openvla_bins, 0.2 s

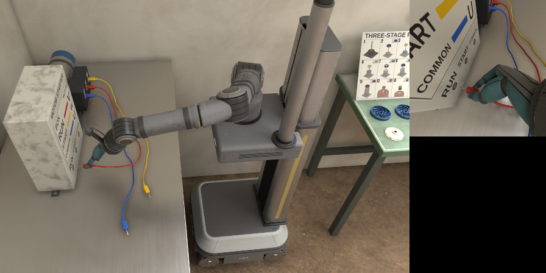R -360 87 1120, -64 75 17, -9 -29 95, 2, tips 14 29 105, 14 49 106, 6 38 53. Base. Camera 943, 4 -69 -73

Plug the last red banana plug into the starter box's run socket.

128 128 128 128 129 128 0 128 128 128 128 128 128 128 128 128 128 128 128
